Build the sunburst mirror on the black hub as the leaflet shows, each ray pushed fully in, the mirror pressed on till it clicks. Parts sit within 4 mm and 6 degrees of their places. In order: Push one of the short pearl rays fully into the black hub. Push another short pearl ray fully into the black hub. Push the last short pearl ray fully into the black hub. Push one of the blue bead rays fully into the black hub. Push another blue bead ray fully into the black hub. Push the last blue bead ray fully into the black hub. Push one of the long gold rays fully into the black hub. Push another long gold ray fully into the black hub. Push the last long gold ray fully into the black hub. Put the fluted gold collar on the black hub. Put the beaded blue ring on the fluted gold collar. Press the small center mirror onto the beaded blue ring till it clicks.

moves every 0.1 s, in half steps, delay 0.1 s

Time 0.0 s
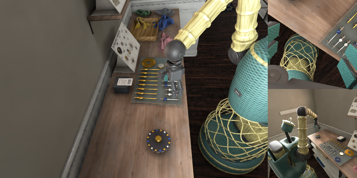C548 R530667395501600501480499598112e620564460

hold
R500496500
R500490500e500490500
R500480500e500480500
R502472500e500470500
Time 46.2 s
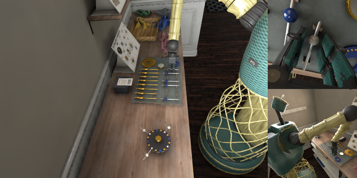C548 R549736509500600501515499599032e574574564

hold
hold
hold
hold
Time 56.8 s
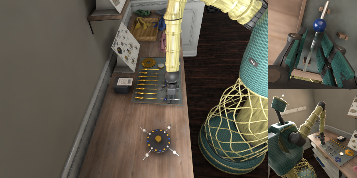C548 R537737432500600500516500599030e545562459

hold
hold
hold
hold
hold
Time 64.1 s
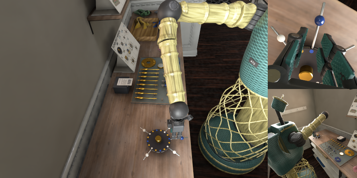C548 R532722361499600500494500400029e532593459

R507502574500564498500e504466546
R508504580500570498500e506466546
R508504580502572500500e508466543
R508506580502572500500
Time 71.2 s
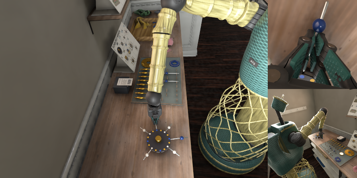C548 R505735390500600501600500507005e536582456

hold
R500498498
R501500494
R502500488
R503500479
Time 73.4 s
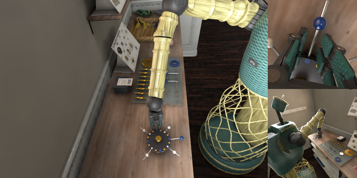C548 R506732380500600501600500507029e538582450

R508442515500494500500e510458531
R515456536500486500500e504466548
R524478563500476498500e502470560
R534496590500464498500e501472574
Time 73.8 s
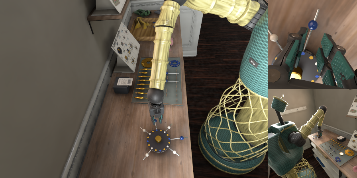C548 R509722388500600501598500518029e539573460

R544506609500456500500e503476586
R548508619500452500500e506478590
R548510623500452500500e508480592
R548510623502452500500e510484592
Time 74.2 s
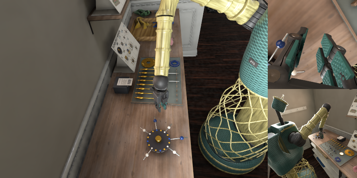C548 R519724413500600500586501551029e541568479

R548510621502450500500e514486591
R548510623502450498500e516486591
R548510623502452498500e520490590
R546508623502452500500e524490590
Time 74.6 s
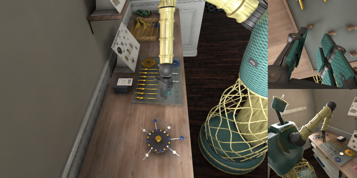C548 R530726441500600500561500580029e544564500

R548510621502452500500e528492589
R547508619502452500500e531492585
R544508609502456500500e530492575
R536506592502464500500e528492559
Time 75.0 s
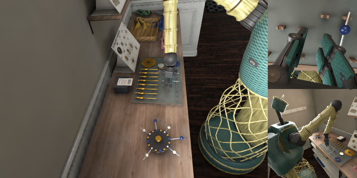C548 R540728466500600499528501596029e551562519

R524506565504474499500e519496538
R513504537504486499500e510498517
R504500514502494500500
hold
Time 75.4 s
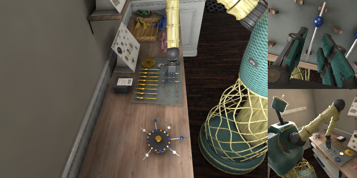C548 R544729476500600500515500599029e554562526

hold
R500500500
hold
R500502500
R500508498
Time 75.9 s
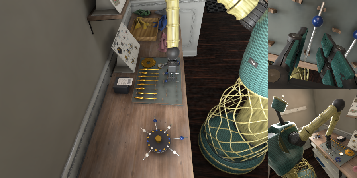C548 R544729476500600500515500599029e554562525

R500520498
R500534500
R500534500
R500524500
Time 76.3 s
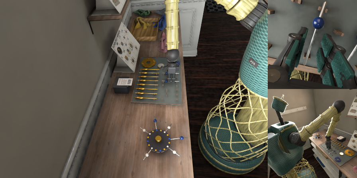C548 R544734476500600500515500599029e551567524

R502512500
hold
hold
R500500500
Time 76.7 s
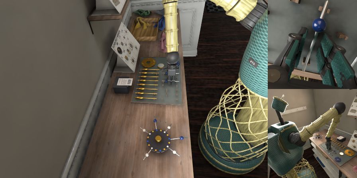C548 R544737476500600500515500599029e550569525

R500500500500500500471
hold
hold
hold
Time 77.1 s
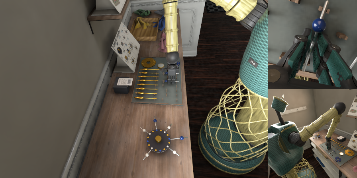C548 R544737476500600500515500599005e550569525

hold
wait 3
R500490500
R500476500
R500452498
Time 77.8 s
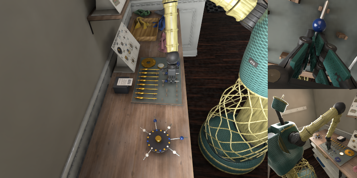C548 R544735476500600500515500599005e551567525

R499434492
R489440473e525452489
R474456453e507474479
R454478425500496498500e484498456
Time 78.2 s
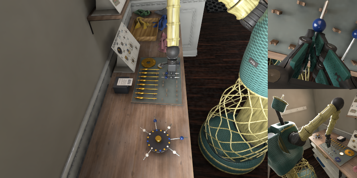C548 R542723472500600500515500599005e556557522

R441494401500494498500e466518442
R433498386500494500500e459528435
R430498382498494502500e459532435
R433500384498494502500e461536434
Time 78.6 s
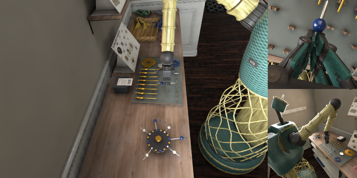C548 R529721451501600501511499599005e548562508

R433500384498494502500e463538434
R430500382498494500500e465540432
R431500384498494500500e467542432
R431500384498494502500e469548429
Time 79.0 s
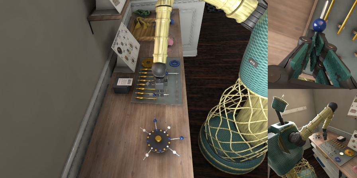C548 R515721428501600501507499600005e542569496

R430500382498494502500e472548427
R430500382498494502500e476550422
R431498384498494502500e480550420
R431498384498494502500e483552417
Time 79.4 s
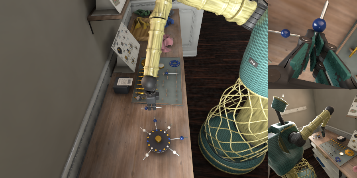C548 R498721399501600501502499600005e534583475

R431500384500494502500e485562415
R429502386501494504500e489568411
R429502386499494504500
R436508393499494504500
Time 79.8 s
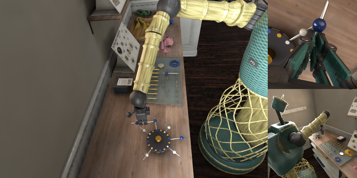C548 R483721373502600501497499600005e532598455

R443518404499494504500
R457536431
R473550459500498502500e504570455
R490552485
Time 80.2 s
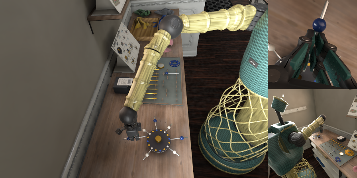C548 R473726355501600501494499600005e533610441

R502544500
R506526503
R508512503
R504502501500500502500
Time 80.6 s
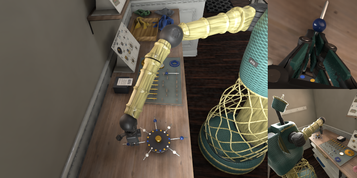C548 R472735353501600501493499600005e533618438

R500500502
hold
R500500500
hold
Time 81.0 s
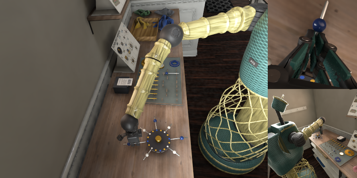C548 R473735353500600501493499600005e533617438

R502500500
R506500501
R514498500
R522498501
R529498502
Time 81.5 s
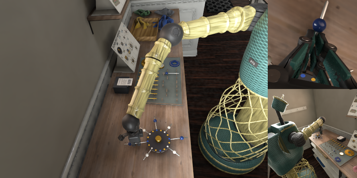C548 R476735354500600501493499600005e533615439

R533498502
R531500502e499486508
R525500503e497494508
R514500502
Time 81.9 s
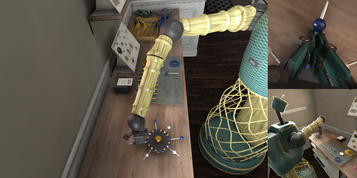C548 R482735354500600501493499600005e533612440

R508500499
R504500499
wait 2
R502500500500500500523
hold
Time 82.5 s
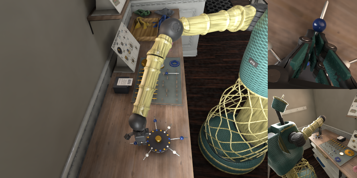C548 R482735354500600501494499600005e533611441

hold
hold
R500494500
R500486500
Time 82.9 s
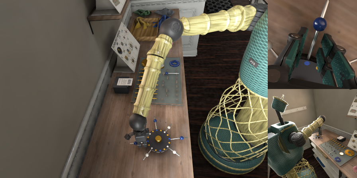C548 R483735354500600501493499600029e533610441

R502470500
R502448502
R508440513
R514452530e499454538
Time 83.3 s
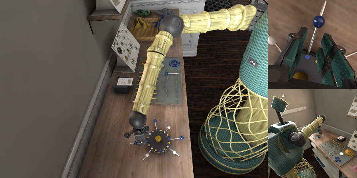C548 R483727355499600501494499600029e533602443

R525472557500502498500
R537492586500504498500
R546502605500506498500e498446581
R551506614e501450587
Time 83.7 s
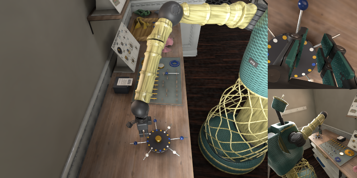C548 R490722370500600500496500600029e533591458

R551506616502504500500e505454584
R553508618502506500500
R554506620502506498500
R554506620502506498500e516458579
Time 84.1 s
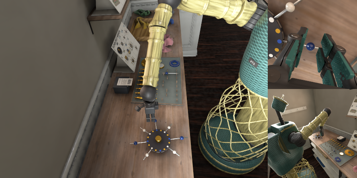C548 R501724395499600500499500600029e535579475

R552506620500506498500e516464581
R552506620500506498500e520464576
R551506618502506498500e521466572
R553508618e523470570
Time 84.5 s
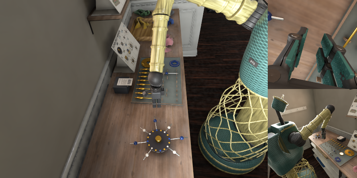C548 R511724418500600499503501600029e539572488

R553506618502504500500e527470569
R552506620502506500500e529472569
R552506620502506500500e531474569
R554506620502506500500e533476568
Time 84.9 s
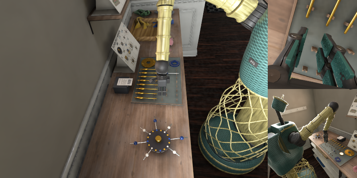C548 R525726448500600500508500600029e546564508

R553506616502506498500e533480566
R551506618502506498500e535482570
R551508618502504500500e537486572
R551508618502504500500e542490575
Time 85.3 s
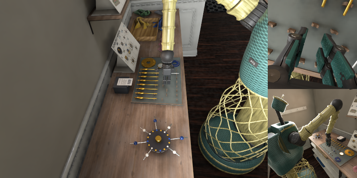C548 R537727474500600499512501599029e555560525

R546504605502506500500e543492571
R539504586e538494558
R528504561e525496539
R513502535502502500500
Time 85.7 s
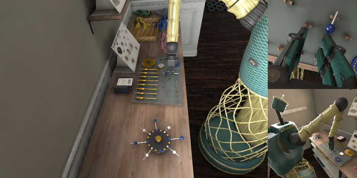C548 R546729495500600499515501599029e563559539

R504500514
hold
R500498500
R500498500502500500500
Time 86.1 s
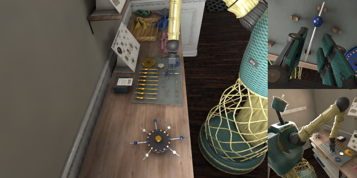C548 R547729498500600500516500599029e564559540

hold
R500504498
R500510498
R502520500
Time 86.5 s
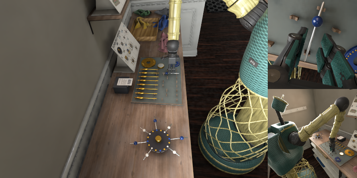C548 R547729498500600500516500599029e563560539

R502532500
R500534500
R498524500
R500512500
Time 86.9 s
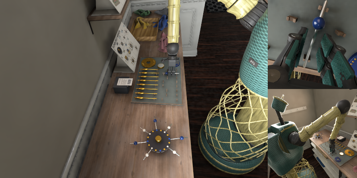C548 R547736498500600500516500599029e560567541

hold
hold
hold
R500500498500500500471
